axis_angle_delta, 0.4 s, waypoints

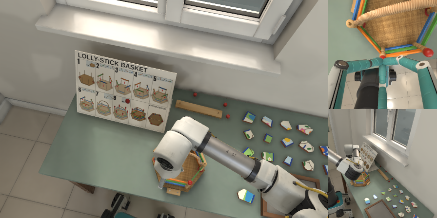R 301 -63 128, 0 0 -100, -50 -86 0, 0, tips 0 -5 199, 5 5 198, -7 4 200. Base. Camera 115 -76 972, 46 12 -88, 36 -93 6

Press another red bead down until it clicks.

position: 0.1 0.0 2.3; rotation: -0.11 0.42 0.90 0.5; gripper: 2.9; thumb: 0.0 -1.8 0.0; index: 1.5 0.7 0.1; middle: -1.4 0.7 0.0
base: 0.0 0.0 0.0
